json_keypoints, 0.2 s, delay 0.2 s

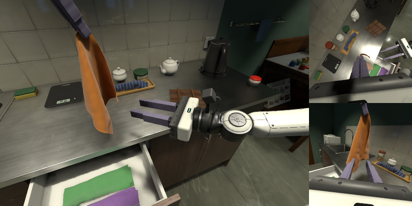R 473 -113 1087, 71 69 -12, 70 -71 0, 44. L 567 -11 1292, 36 -32 -88, -81 -57 -12, 2. Base. Head -22 38. Camera 150 -32 1363, 73 -30 -62, -37 -93 0
{"right": {"points": [387.5, -196.2, 1101.0, 450.1, -89.8, 1087.1, 495.2, -135.8, 1087.2]}, "left": {"points": [524.1, 27.4, 1397.5, 557.7, -17.7, 1290.9, 575.6, -5.1, 1293.5]}, "base": [0.0, 0.0, 0.000], "head": [-0.384, 0.663]}

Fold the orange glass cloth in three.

{"right": {"points": [382.6, -189.1, 1100.7, 449.4, -85.2, 1086.9, 492.7, -133.0, 1087.1]}, "left": {"points": [525.2, 20.8, 1399.0, 559.4, -22.1, 1291.6, 578.2, -7.4, 1294.4]}, "head": [-0.382, 0.665]}
